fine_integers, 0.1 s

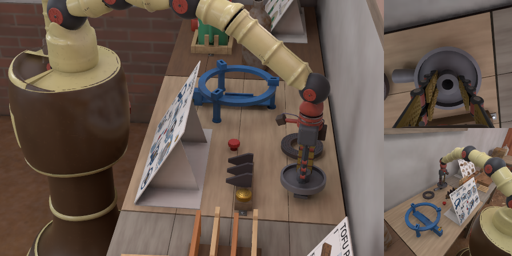R 641 -530 81, -1 1 -100, -47 -88 0, 38. Base. Camera 35 -1793 1130, 18 82 -55, 97 -22 -1
64105,-52962,8099,-30433,7675,202,3818,0,0,0

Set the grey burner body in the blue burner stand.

64124,-50110,12224,-30602,6871,41,2900,3,-1,0
